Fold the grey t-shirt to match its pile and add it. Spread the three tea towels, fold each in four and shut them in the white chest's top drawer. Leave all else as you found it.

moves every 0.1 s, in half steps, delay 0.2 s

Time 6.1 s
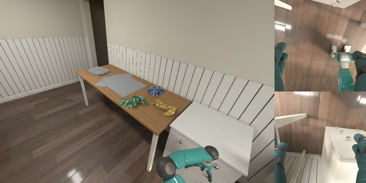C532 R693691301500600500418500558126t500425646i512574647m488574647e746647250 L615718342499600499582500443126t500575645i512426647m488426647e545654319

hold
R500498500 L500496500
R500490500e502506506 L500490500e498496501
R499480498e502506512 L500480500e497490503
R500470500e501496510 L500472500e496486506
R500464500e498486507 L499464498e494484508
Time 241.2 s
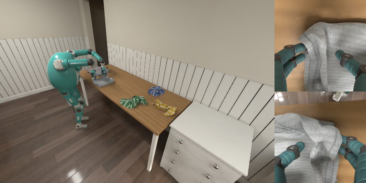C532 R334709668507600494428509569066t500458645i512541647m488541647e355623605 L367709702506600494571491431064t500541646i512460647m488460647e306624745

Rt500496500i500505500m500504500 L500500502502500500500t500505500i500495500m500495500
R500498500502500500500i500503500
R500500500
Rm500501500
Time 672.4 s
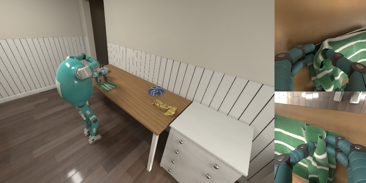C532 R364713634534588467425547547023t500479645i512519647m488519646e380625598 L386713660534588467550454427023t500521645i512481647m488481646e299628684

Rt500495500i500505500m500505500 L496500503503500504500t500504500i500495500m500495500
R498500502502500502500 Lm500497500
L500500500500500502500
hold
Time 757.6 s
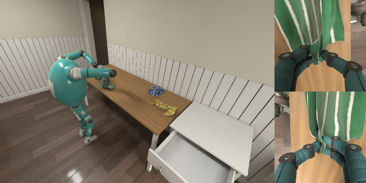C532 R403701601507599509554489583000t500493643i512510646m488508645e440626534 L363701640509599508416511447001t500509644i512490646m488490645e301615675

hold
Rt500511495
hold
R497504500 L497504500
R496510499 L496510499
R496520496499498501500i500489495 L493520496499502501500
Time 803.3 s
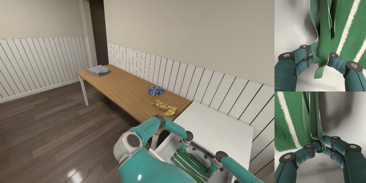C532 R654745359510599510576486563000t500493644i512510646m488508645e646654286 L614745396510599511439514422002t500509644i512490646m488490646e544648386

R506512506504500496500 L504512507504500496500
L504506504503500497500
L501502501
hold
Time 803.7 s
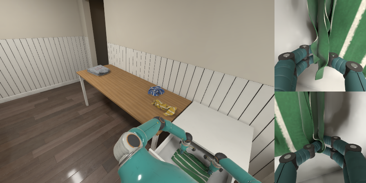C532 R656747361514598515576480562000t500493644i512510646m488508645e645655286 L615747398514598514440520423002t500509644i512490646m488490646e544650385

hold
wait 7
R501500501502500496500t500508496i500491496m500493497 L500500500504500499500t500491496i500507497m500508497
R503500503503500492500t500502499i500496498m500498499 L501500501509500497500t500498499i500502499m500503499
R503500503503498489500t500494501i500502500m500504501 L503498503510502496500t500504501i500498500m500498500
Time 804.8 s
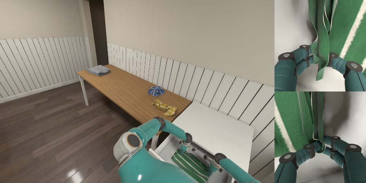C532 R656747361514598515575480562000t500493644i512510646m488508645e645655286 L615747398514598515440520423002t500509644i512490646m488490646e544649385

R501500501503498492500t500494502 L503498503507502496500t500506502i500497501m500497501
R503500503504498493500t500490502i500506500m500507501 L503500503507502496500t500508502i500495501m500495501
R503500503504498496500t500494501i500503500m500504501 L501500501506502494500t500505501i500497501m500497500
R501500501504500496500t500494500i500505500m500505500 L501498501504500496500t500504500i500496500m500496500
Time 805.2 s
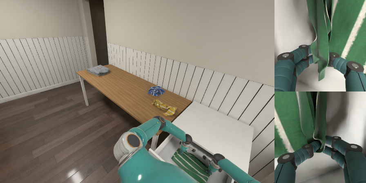C532 R657747362521596517573473563006t500488645i512512646m488511646e646655285 L616747398517596521440527425008t500513645i512488646m488488647e544648385

R501498501504500496500i500502500m500502500 L501498504503500497500t500501500i500498500m500498500
R501498501503498497500t500494500i500504500m500504500 L503498503504502499500t500503500i500496500m500496500
R503500503503498497500t500497500 L503500503504500499500t500501500i500498500m500498500
R503500503t500497500i500504500m500504500 L503500503503500497500t500504500i500496500m500496500
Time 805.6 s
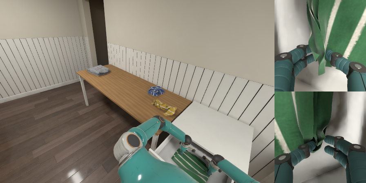C532 R657747362524595521572469562018t500482645i512516646m488516646e646654284 L616747399520595524440531427017t500518646i512484647m488484647e544648386

R503500503503500497500m500503500 Lt500501500i500499500m500498500
R503498503t500496500i500504500m500504500 L500498503503500497500t500504500i500496500m500496500
R503498503500500497500 L503498503t500501500i500499500m500499500
R504498504503498494500t500497500 L507498504504502496500t500503500i500497500m500497500
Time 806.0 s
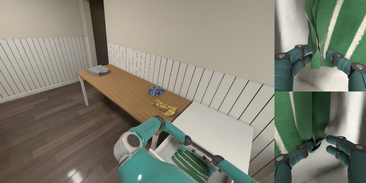C532 R658747363525594523571466562025t500478645i512520646m488520646e647655284 L617747400521594526440534427023t500521646i512481647m488481647e544648386

R504500504507496493500t500498501 L507500504506504494500
R504502504507496493500i500501500m500501500 L506502506507504493500t500502500i500498500
R507502504506496492500t500500501 L507502507509504495500e504496499
R504504504506496492500i500501500m500501500 L507502507509504495500t500501500i500499500m500499500
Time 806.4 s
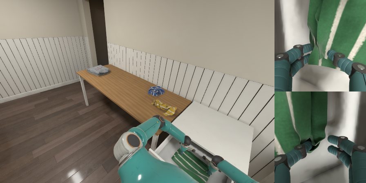C532 R659747364528592526568462562031t500475645i512522646m488523646e647655283 L618746401525592529440538430029t500523646i512478647m488478647e543648386

R504502504507496493500 L510500507507504493500i500499500
R506502506507496493500t500500499 L508502509507504493500
R506502506507496493500t500499499i500501500m500501500 L508502509507504493500t500501500i500499500m500499500
R503502506507494493500 L507502507507504493500
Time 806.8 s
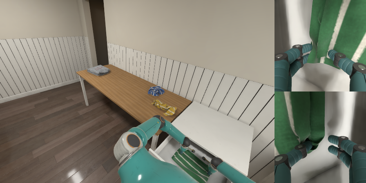C532 R660747365532590531565456562031t500475646i512523646m488523647e647655283 L620747402530590533440544434030t500524646i512477647m488477647e544648386

R506502506507496493500e501498499 L507502507507504493500
R507504507506498494500 L507502507506502494500t500501500
R508502509506498494500t500498501 L508502509506502494500
R507504507506500494500 L508504509506500494500t500502500
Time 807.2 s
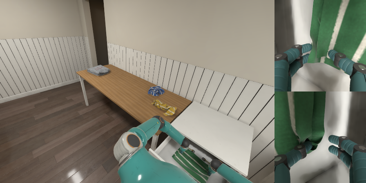C532 R661747366536586537560449561032t500476645i512524646m488524647e647656282 L622747404536586537441552438031t500524645i512476647m488476647e543649386

R508504509506500494500 L508504509506500494500
R508504509506500494500 L508502509506500494500
R510504507506500494500t500497501 L508504509506500494500t500503501
R508504506t500496501 L507504507
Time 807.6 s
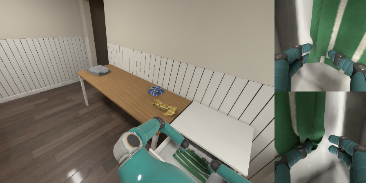C532 R662747368539583541558444559031t500476645i512524646m488524647e647657282 L623747406539583540442556441031t500524645i512476647m488476647e543651385

Rt500496502 Lt500504502
R504504502t500495502
Lt500505502
Rt500494502
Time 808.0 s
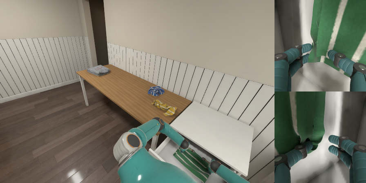C532 R663747369540581542557442558030t500477645i512524646m488524647e646658282 L624747407541581542444559442030t500523645i512476647m488476647e543651385

R501500499 L500498500
R497488494t500493502 L496488496t500506502
R490476490497500500500 L490474490499500501500t500506501
R485464487496500504500 L485462484496500504500
R479458481491502508500t500501499 L482456478491500508500t500499499
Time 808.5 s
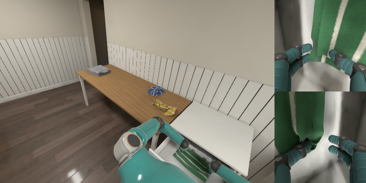C532 R662745368540582541557442559036t500472647i512524646m488524647e648656281 L623744406540582541443558442035t500528647i512476647m488476647e542649387

R475460474487502512500t500504499 L477460472485500514500t500496499
R471458472485500514500t500504499e521456494 L474460472484500515500
R471458472484500515500 L472460471484500515500
R470460471484500515500 L471460470485500514500
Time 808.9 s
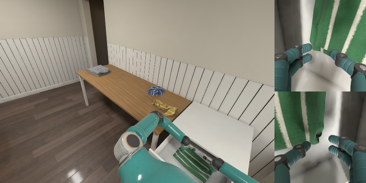C532 R658737363535587536561450562034t500473646i512524646m488524647e652650278 L619736401535587535439549438034t500527646i512476647m488476647e540641391

R470462468485500514500 L470460468485500514500
R470460468485500514500 L470460468485500514500
R468460469485500514500 L471460467485500514500
R468460469485500514500 L471462470485500514500
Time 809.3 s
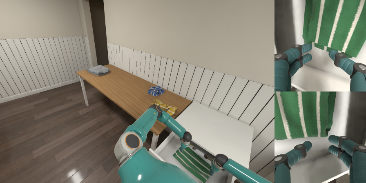C532 R650727356524594525565465567033t500474646i512524646m488524647e657640276 L611726393524594525435535433033t500526646i512476647m488476647e537630395

R470460471485502514500 L472460471485500514500
R472460474485500514500 L474458472485500514500
R477460475487500512500e506468497 L477458475487500512500
R481456480488492511500 L481458480488492511500
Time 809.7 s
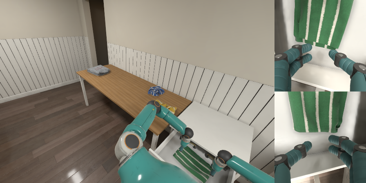C532 R644719350516597516568477570033t500474646i512524646m488524647e659636274 L606719387516597516432523430033t500526646i512476647m488476647e535624396

R485456481488478508500 L481456485488478508500
R491456479490470507500 L479456490490470507500
R494454479491468505500 L479454492491468505500
R498452477493468504500 L477454497493466504500
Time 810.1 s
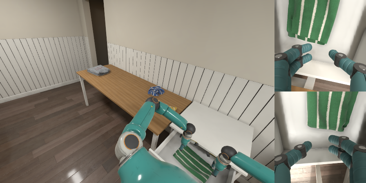C532 R640708344507599508559489580033t500474646i512524646m488524647e661628272 L600708383507599508441511420033t500526646i512476647m488476647e531617397

R502452476491466505500 L476450501493466504500
R505452476490468504500 L477452505493470504500e477466505
R506456480493472504500 L480458508493472504500
R505466485494478503500 L484466507493478504500
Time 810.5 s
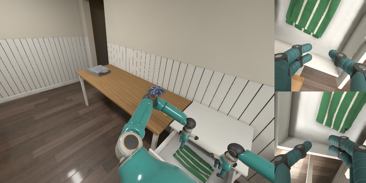C532 R640697339503600503538496593033t500474646i512524646m488524647e662621267 L595697383503600504462505408033t500526646i512476647m488476647e527610399

R506472489494484503500 L489472505494482503500
R504484493497490503500 L493482504496488501500
R503494497499496501500
hold
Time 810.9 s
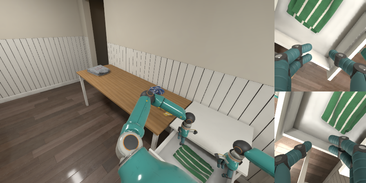C532 R641692336501600500526499597033t500474646i512524646m488524647e663619266 L592691384501600501475501403033t500526646i512476647m488476647e524607399

hold
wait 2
R501500501
hold
hold
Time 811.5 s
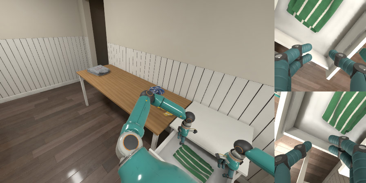C532 R642691336501600500525500597033t500474646i512524646m488524647e663618265 L592691384500600500476500403033t500526646i512476647m488476647e523607399

L499500501
hold
R501502501t500499500i500501500m500501500 L500502500t500501500i500499500m500499500
R501510507500502500500 L506510503500504500500
R500520514500506500500t500497500i500503500m500503500 L511520506501508501500t500503500i500497500m500497500
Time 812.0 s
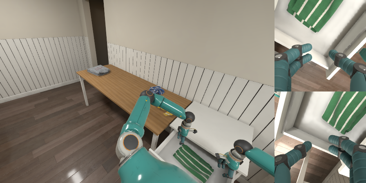C532 R642691336501600500525500597033t500474646i512524646m488524647e663618265 L592691384500600500476500403033t500526646i512476647m488476647e523607399

R499530520500512500500 L517530509501510501500t500502500
R501538524500514500500t500497500i500504500m500503500e489516527 L521536510500512500500t500503500i500497500m500497500
R502544526500514500500t500497500m500503500 L524544511500516500500i500497500m500497500
R502544528501516499500t500497500i500503500m500504500 L522546512501516499500t500503500i500497500m500497500
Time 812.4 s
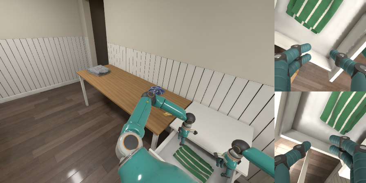C532 R642695339501600500529500596037t500472646i512526647m488527647e662621268 L594695385500600500471500404037t500528646i512474647m488474647e526610399

R502548526500516500500t500497500i500503500 L521550510501516499500t500503500i500496500m500496500
R501548524500516500500t500497500i500503500m500503500 L521548510500516500500t500503500
R501550521500516500500t500497500i500503500m500503500 L518548510500516500500t500504500i500496500m500496500
R501550518501516499500t500497500i500503500m500503500 L517548509501516499500
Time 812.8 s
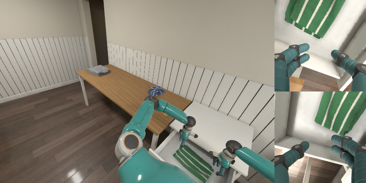C532 R642706346500600500542500591045t500468646i512530647m488531647e659628276 L600706388500600500458500409045t500531646i512470647m488470647e532619397

R501548516501516499500t500496500i500504500m500504500 L515550507500518500500t500504500i500496500m500496500
R502548514501516501500 L513550507500518500500
R503552511501514501500 L510550507501514499500
R501550510501514499500 L510552507501512499500
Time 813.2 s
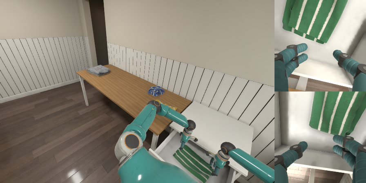C532 R642717349501600500553500585053t500465646i512534647m488534647e656635280 L603717390500600500447500415052t500535646i512466647m488466647e537627395

R501552507500514500500i500501500e485526517 L510552507500514500500
R503552509500512500500 L508552506500514500500
R503554506500512500500 L507552504500512500500
R501552504501512499500 L507554504501512499500
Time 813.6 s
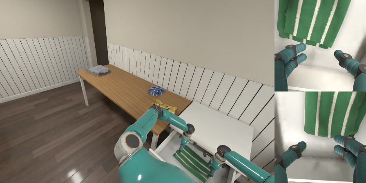C532 R643728351500600500561500579055t500463646i512535647m488535647e652642283 L605728391500600500438500421055t500536646i512465647m488465647e540635392

R501552504501512499500 L504554504501512499500
R500552503500510500500 L501552501500510500500
R501548501500506500500 L500548500500506500500
R501540501 L501540501
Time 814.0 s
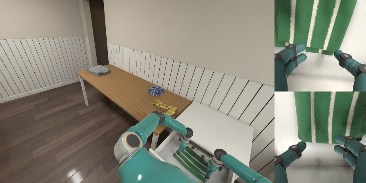C532 R643740353500600500568500573055t500463646i512536646m488535647e648649285 L607740392500600500432500427055t500536646i512465647m488465647e543644388

R500532500 L501530501
R499524499 L499524499
R500512500 L500514500
hold
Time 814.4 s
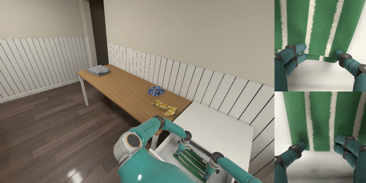C532 R643747353500600500569500572055t500463646i512536646m488535647e645653286 L607747392500600500430500428055t500536646i512465647m488465647e544648386

R500502500
Rt500499499
hold
hold
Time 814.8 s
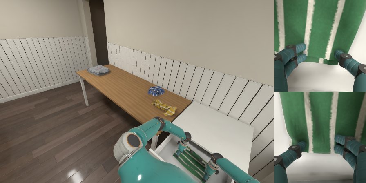C532 R643749353500600500569500572056t500463645i512536646m488535647e645654287 L607749392500600500430500428055t500536646i512465647m488465647e544650385

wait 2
R500502500 L500502500
L500504500
R500504500t500500501 L499506499
L500506500
hold
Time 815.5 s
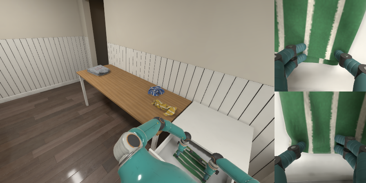C532 R643749353500600500569500572056t500463645i512536646m488535647e644655287 L607749392500600500430500428055t500536646i512465647m488465647e544650385

R500504500m500501500 Lt500501500m500499500
Li500499500
Lm500498500
hold
Rm500501500
Li500498500
Li500498499
hold
Lm500498500
Rm500501500 Li500499500
Lt500501500
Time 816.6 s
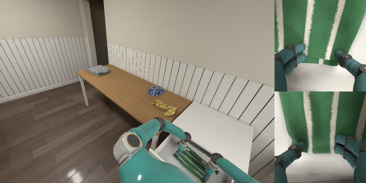C532 R643749353500600500569500572056t500463646i512536646m488536646e644655287 L607750392500600500430501428056t500537646i512463646m488464646e544650384

Li500500501
R500504497 L499504499t500502500m500498501
R497504494 L494504494
R493504493 L490504490
R489504488 L486504485
R486504485t500499500 L482504481i500501500
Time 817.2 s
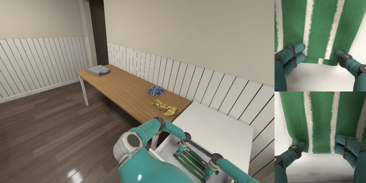C532 R642749352500600500569500572056t500464646i512536646m488536646e645655286 L606750391501600501430501428057t500537645i512463647m488463647e544650385

R486504483 L479504481t500502500
R483504483i500500501 L478504480m500500501
R483504483t500498500 L478504480i500501500m500501500
R483504483 L479506478
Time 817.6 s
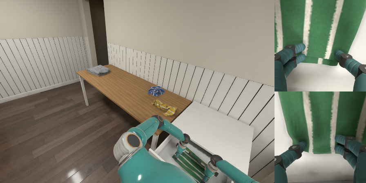C532 R640749349500600500569500572055t500464645i512536646m488536646e647654284 L603750388501600501430501428057t500537645i512463647m488463647e542648387

R483504483i500499500 L479506478
R485504481t500498500m500500501 L477504478i500501500
R485504481t500498500i500498500 L477504478
R485504481 L478504480i500502500m500501500
